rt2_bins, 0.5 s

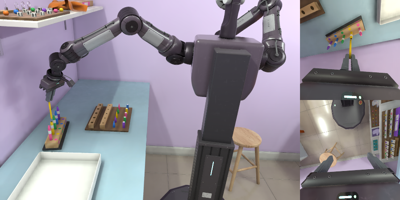R 375 -3 243, 0 0 -100, 0 100 0, 110. L -144 813 247, 10 37 -92, -97 24 -1, 7. Base. Camera -1087 207 730, 90 11 -42, 14 -99 5

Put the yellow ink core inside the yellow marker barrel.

0 128 128 128 128 128 128 0 128 130 108 129 128 130 241 128 128 128
